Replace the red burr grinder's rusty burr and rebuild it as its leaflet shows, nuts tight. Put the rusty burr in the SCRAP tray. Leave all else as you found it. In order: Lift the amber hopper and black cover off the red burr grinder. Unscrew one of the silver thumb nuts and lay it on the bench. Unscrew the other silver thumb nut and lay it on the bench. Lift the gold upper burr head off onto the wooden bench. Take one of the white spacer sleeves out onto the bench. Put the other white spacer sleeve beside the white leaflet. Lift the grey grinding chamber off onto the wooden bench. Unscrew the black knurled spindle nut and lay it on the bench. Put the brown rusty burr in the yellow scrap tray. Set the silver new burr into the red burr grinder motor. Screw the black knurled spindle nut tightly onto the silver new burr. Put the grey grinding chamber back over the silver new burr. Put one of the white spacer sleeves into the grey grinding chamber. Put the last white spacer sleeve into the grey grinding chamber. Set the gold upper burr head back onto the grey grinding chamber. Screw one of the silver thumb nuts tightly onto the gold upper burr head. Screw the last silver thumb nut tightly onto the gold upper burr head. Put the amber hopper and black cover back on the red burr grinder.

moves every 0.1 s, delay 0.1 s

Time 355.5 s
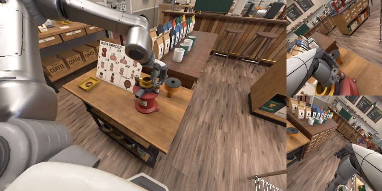C545 R625525268500600500542500591104t509490633i525612635m507613635r489613631e640519176 L518582352500600498440498420025t515469634i526428635m506428635r489454560e422500341 E525545

L502496500502442501500t500501500r500501503
L501498500501442501500t500501500i500501500r500502504
L500499500501443501500i499500500m500500501r500501506e564492502
L499499500501442502500t500501500r500501506
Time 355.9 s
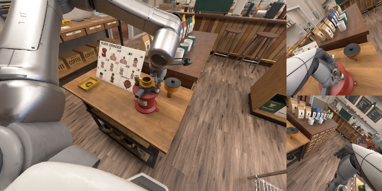C545 R625525268500600500542500591104t509490633i525612635m507613635r489613631e640519176 L519581352501600498512498401026t515470634i526428635m506427634r489455563e440495343 E525545

L499498499501443502500r500501506
L499499499500443502500r500501504e542510503
L499500500500442501500t500501501e535509501
L499500500500442501500r500500501e526509501
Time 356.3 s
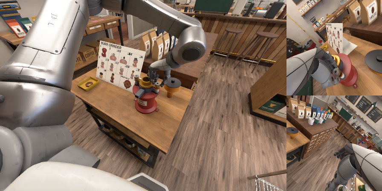C545 R625525268500600500542500591104t509490633i525612635m507613635r489613631e640519176 L519581352501600500589499454028t515471634i525428635m506427635r489457570e464496344 E525545

L499499500500443501500r500500501e520505499
L499499500499443500500e510507502
L498499500500442499500
L497499501500443500500
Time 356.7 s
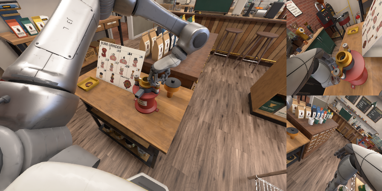C545 R625525268500600500542500591104t509490633i525612635m507613635r489613631e639519176 L519580352500600501592499539028t515472635i525427635m506427635r489457571e467500345 E525545

L498499501499443500500
L498500501499443499500
L498499500500442499500
L497499499500443499500
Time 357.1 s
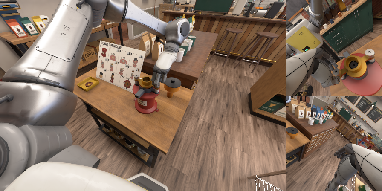C545 R625525268500600500542500591104t509490633i525612635m507613635r489613631e640519176 L519580353499600501531499595028t515472635i525427635m506427635r489457571e455504349 E525545

L497499499499442498500e452498498
L498499499499442498500
L498498500500442498500
L497498500500442498500
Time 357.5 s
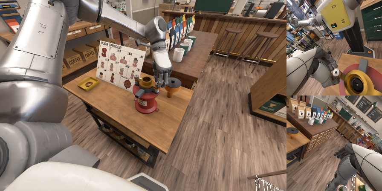C545 R625525268500600500542500591104t509490633i525612635m507613635r489613631e640519176 L519580352498600501457499590028t515472635i525427635m506427635r489457571e440502347 E525545

L497498499500442498500e452495484
L498499498500446498500e461497485
L499502499500456498500e475495487
L500504499500469498500e488494491
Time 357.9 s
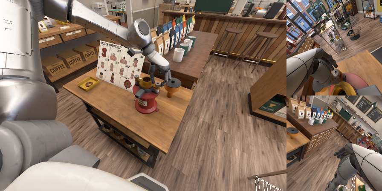C545 R625524268500600500542500591104t509490633i525612635m507613635r489613631e640519176 L519581353499600500403499523028t515472635i525427635m506427635r489457571e419498339 E525545

L500502499500484499500e495497496
hold
hold
hold
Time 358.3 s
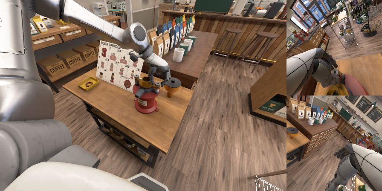C545 R625525268500600500542500591104t509490633i525612635m507613635r489613631e640519176 L519581352499600500400500509028t515472635i525427635m506427635r489457571e418497338 E525545

Lt501496500i500502500m500503500
Lt501494500i500504500m500505500
Lt501494500i500504500m500505500
Lt500499500i500504500m500505500
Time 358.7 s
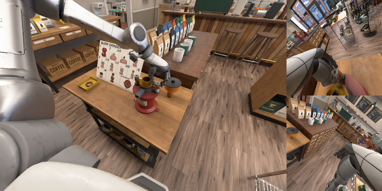C545 R625524268500600500542500591104t509490633i525612635m507613635r489613631e640519176 L519581352500600500400500509022t515469635i525430635m506431635r489457571e418497338 E525545

Li500504500m500500499
Li500505500m500500499
Lt501493498i500501499m500504498
Lt502479494i499507497m500510497r500500498
Lt503472490i498511496m500513495r500500497
Lt503473490r500500497
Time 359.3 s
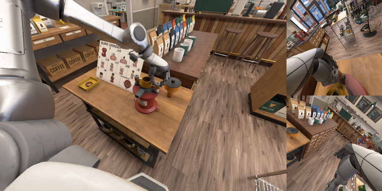C545 R625524268500600500542500591104t509490633i525612635m507613635r489613631e640519176 L519581352500600500400500509018t516467634i526433635m507433635r489457571e417497338 E525545

L499499499500505500500t503474491r500500497
L499499499500518500500t502475491r500500497
L499499500500532500500t502475491m499513495r500500497
L498500501500545500500t503471489i498512496m499514494r500499497
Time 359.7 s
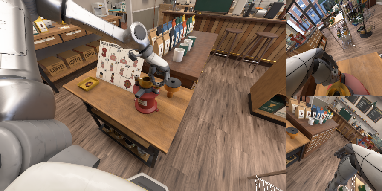C545 R625524268500600500542500591104t509490633i525612635m507613635r489613631e640519176 L518581353499600500402499521017t516466634i525434635m507433635r489456567e417500340 E525545

L499500501500554500500t503468487i498514495m499516493r500499497
L499500500500557500500t504466485i497517493m499518491r500499497e545517521
L500500500500557500500t504466485r500499497
L500500500500557501500t504467486
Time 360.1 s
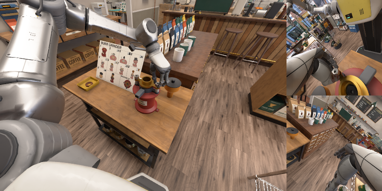C545 R625525268500600500542500591104t509490633i525612635m507613635r489613631e640519176 L518582353501600500454500589016t516465634i525433635m506433635r489455562e434511350 E525545

L500499500501557501500t504467485m500517492r500499499e555504508
L500500499501557501500t503467485r500499499
L500500499501558501500t503467486
L500499499501558501500t503466485e543495496
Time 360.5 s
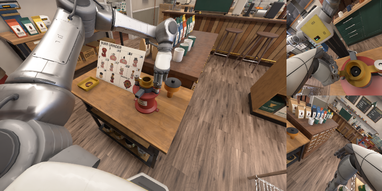C545 R625525268500600500542500591104t509490633i525612635m507613635r489613631e640519176 L518582353502600500527500596016t516466634i525433635m506433635r489454561e450513352 E525545

L500499499502557501500t503466485i498516494e538483490
L500499498502557501500t503466485e534469483
L500499498502557501500t503467486e525468482
L499499498501557501500t503466485
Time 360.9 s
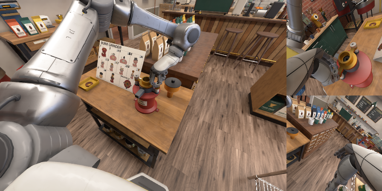C545 R625525268500600500542500591104t509490633i525612635m507613635r489613631e640519176 L519582353501600499591499541016t516465634i526433635m506433635r489454560e465505348 E525545

L499499499501557501500t503467486e502481489
L499499499501558500500t503466485
L498499498501558499500t503467486
L498499499501558499500t503467486e473487495
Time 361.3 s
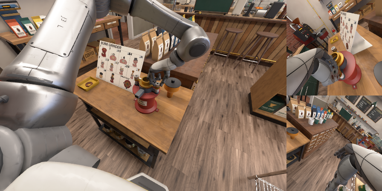C545 R625525268500600500542500591104t509490633i525612635m507613635r489613631e640519176 L519582353500600499591499458016t516465634i526434635m506433635r489454560e465496344 E525545

L498499499501558500500t503467486m500518492e464494499
L498500499501557499500t503466486m500517492
L498500499500557499500t503467486
L498499499500558499500t503466485
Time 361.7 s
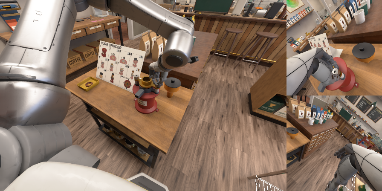C545 R625525268499600500542500591104t509490633i525612635m507613635r489613631e640519176 L518582353499600499526500403016t516466634i526434635m507433635r489454560e449494343 E525545

L498500499500557499500t503466485e437514496
L497500499500555499500t503467485
L497499499499551499500t503467486
L497500500499543498500t502467486m500518491
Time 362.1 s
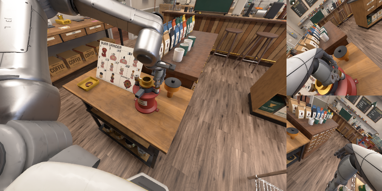C545 R625524268500600500542500591104t509490633i525612635m507613635r489613631e640519176 L519582352498600500444499417016t516465634i526433635m506433635r489454560e424499342 E525545

L498499500499533498500t502467486e475518499
L498499500499518498500t502467486
L499499500500506498500t502467486i497517494
Lt502467486
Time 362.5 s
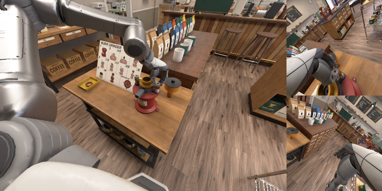C545 R625525268500600500542500591104t509490633i525612635m507613635r489613631e640519176 L518582352499600500411499454016t516465634i526433635m507433635r489454560e413507341 E525545

Lt502467486
Lt501476491i497512496m499513494
Lt500493498i499503499m500504498
L499499499500499500500t500501500i500499500m500499500
hold
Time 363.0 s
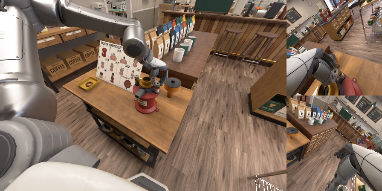C545 R625525268500600500542500591104t509490633i525612635m507613635r489613631e640519176 L518582353500600500411500454017t516466634i526433635m508432635r489454560e413507341 E525545

L498499499500497500500i500499500
L499498499499485500500t500500499i500499500m500499500
L500496499500472500500t500503500i500497500m500497500
L500495498500460500500t499506500i499495500m500495500r500501504e533475500
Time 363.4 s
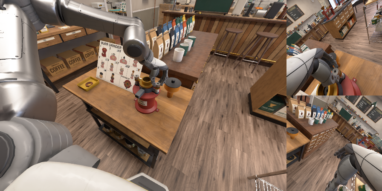C545 R625525268500600500542500591104t509490633i525612635m507613635r489613631e640519176 L518582352500600499417499445021t516468634i527431635m508430636r489454560e414505341 E525545

L501495498500451500500t499504500i499495500m499497500r500501506
L502496498501446501500t500502500i499498500m499499500r500501506
L501498499501444502500i500501500r500501506e566482504
L501499500501443502500t500499500r500501505
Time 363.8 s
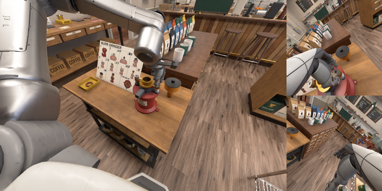C545 R625525268500600500542500591104t509490633i525612635m507613635r489613631e640519176 L519580352501600498481498402030t515473634i526426635m507426636r489455566e438494342 E525545

L500499500501442501500r500501504
L499500499501442501500e555502501
L499500499500443502500
L499499500500443502500
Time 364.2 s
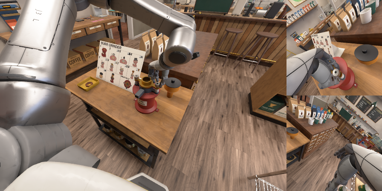C545 R625525268500600500542500591104t509490633i525612635m507613635r489613631e640519176 L519580352502600499555499416029t515472634i526427635m507426636r489456571e455493343 E525545

L499500500500442501500e529514504
L499500500500442501500e523506499
L499500500499443500500
L499499500500443500500e502513507
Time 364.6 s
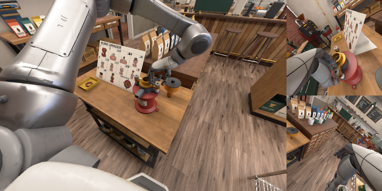C545 R625525268500600500542500591104t509490633i525612635m507613635r489613631e640519176 L519580352500600500599500488029t515472634i526427635m507426636r489456571e467496343 E525545

L498500500499443500500
L498500500499443499500
L497500500500443499500
L497499500500442499500
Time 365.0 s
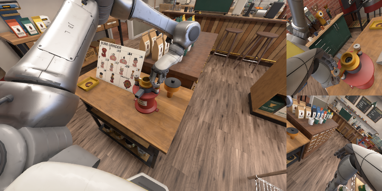C545 R625525268500600500542500591104t509490633i525612635m507613635r489613631e640519176 L519580353500600501574500567029t515472634i526427635m507426636r489456571e464502347 E525545

L498499499499442499500
L498499499499442499500
L498499500499443498500e451496495
L498499500500443498500
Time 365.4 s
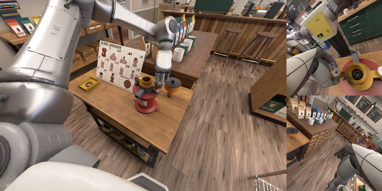C545 R625525268500600500542500591104t509490633i525612635m507613635r489613631e640519176 L519580353498600501496499600029t515472634i526427635m507426636r489456571e447504349 E525545

L498499499500442498500
L498499498500442498500e451494484
L498499499500443498500e457494483
L498501499500452498500e469495486
